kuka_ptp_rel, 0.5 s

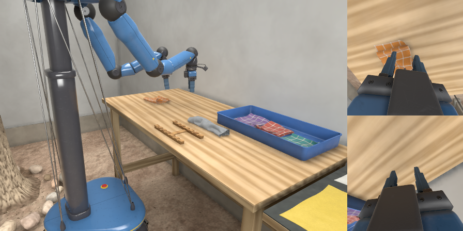R joints -16 35 71 3 -99 -136, 637 -44 116, 11 9 -99, 45 88 14, 47. L joints -14 17 99 -2 -107 -14, 548 110 111, 16 -1 -99, -45 -89 -7, 45. Torso joints 695. Base. Camera -332 -1317 478, 52 79 -32, 84 -55 1

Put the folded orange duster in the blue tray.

R: PTP_REL {A1 -1.72, A2 -1.97, A3 1.00, A4 1.99, A5 -1.46, A6 -12.25}
L: PTP_REL {A1 -2.39, A2 -4.66, A3 3.43, A4 -2.05, A5 -2.34, A6 16.07}
